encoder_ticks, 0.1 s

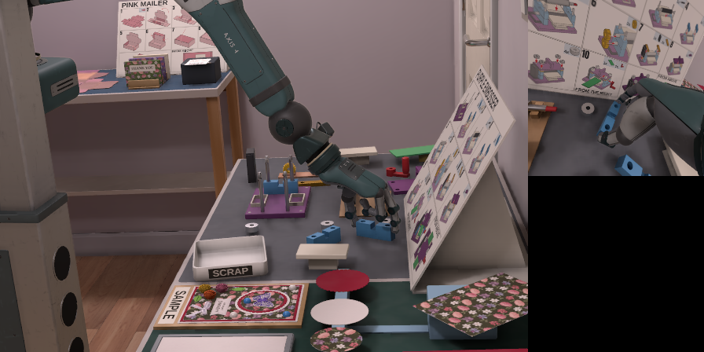R joints 93 71 79 -11 25, 47 -676 27, 24 -12 -96, -39 -92 2, 42, tips 15 8 124, 16 87 126, 6 44 68. Torso joints 755. Base. Camera -1421 -874 591, 92 25 -30, 23 -97 -8
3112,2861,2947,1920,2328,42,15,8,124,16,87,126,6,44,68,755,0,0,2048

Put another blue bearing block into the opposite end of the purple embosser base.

3112,2839,2963,1925,2328,28,16,34,121,17,62,124,6,44,65,755,0,0,2048
